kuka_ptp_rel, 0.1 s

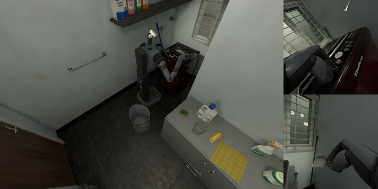R joints -4 45 18 135 18 -62 67, 547 -413 334, 71 16 -68, 62 -60 51, 0, tips 17 37 123, 23 45 120, 6 57 124, -14 42 56. L joints 12 55 -42 134 9 -44 44, 507 73 126, 36 -23 -90, -76 49 -43, 0, tips 23 -43 81, 24 -47 124, 6 -43 75, -13 -40 67. Torso joints 693. Base. Camera -768 -1211 1301, 27 55 -79, 85 -53 -8

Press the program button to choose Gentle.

R: PTP_REL {A1 -0.05, A2 -0.01, A3 0.06, A4 0.16, A5 0.00, A6 -0.08, A7 0.02}
L: PTP_REL {A1 0.17, A2 0.12, A3 0.17, A4 0.30, A5 0.28, A6 -0.31, A7 0.02}
